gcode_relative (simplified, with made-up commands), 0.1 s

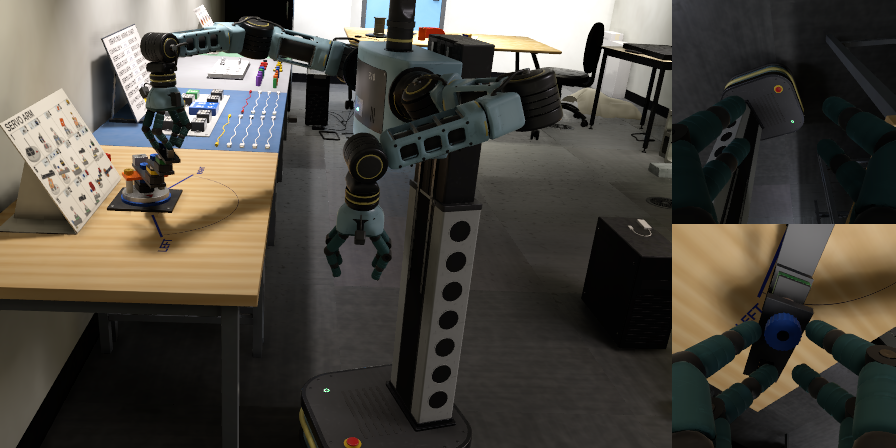R 572 -120 221, -4 7 -100, -85 -53 0, 31, tips 18 -24 131, 19 23 131, -19 14 128, -19 -13 129. L 283 440 135, -6 -16 -98, 94 -35 0, 54, tips 19 35 131, 19 -35 131, -19 -35 131, -19 35 131. Base. Camera 690 1514 674, -30 -88 -37, -95 30 6

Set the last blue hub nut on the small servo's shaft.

T1 G91 G1 X0.0 Y0.0 Z0.0 A0.0 B0.0 C0.0 S31.7
T1 M100 (thumb) 0.0 1.9 0.8
T1 M100 (middle) 0.0 1.3 0.5
T1 M100 (ring) 0.0 -1.6 0.4
